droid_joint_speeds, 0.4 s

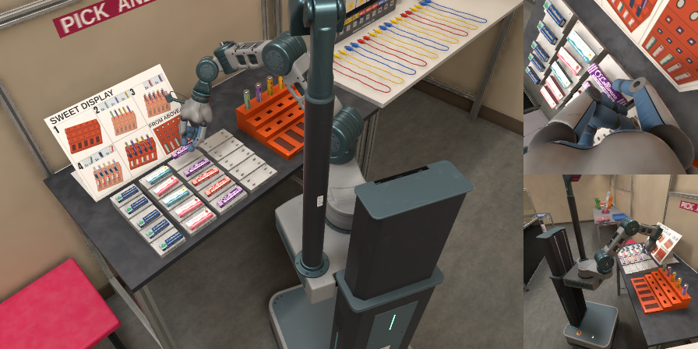R joints 12 -48 35 84 -42 46 136, 493 375 951, -19 44 -88, 36 -80 -48, 0, tips 0 23 127, 18 0 161, 0 -18 94, -18 0 160. Torso joints 575. Base. Camera -615 425 1875, 68 -18 -71, -31 -95 -6

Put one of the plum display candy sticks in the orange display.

[0.01, -0.01, -0.02, 0.01, 0.01, 0.02, -0.03, 1.00, 0.000, 0.000, 0.000, 0.000, 0.000, 0.000, 0.000, 0.000, 0.000, 0.000, 0.000, 0.000, 0.000, 0.000, 0.000, 0.000]
